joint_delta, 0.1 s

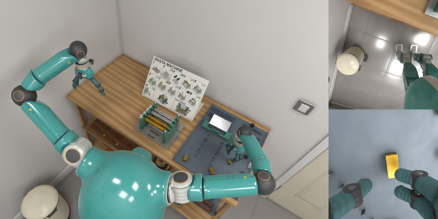R joints 81 98 -82 101 -79 75 -25, 405 -471 74, -3 0 -100, -71 -70 2, 26, tips 0 -22 146, 12 22 146, -12 21 146. L joints 150 93 -98 102 -52 115 -46, 330 330 408, 0 0 -100, 0 -100 0, 126, tips 0 75 145, 12 -74 147, -12 -74 147. Torso joints 470. Base. Camera -330 -218 1249, 61 14 -78, 30 -95 6

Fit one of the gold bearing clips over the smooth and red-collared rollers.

R475527496507495457416501t500500500i500500500m500500500 L499500500499499500499500 B500500500
